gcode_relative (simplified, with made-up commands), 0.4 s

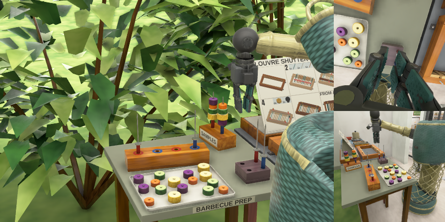R 670 -46 248, 0 0 -100, -13 -99 0, 17. Camera -918 760 891, 89 -30 -35, -32 -95 -1

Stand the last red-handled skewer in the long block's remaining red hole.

G91 G1 X-19.6 Y-39.6 Z-9.2
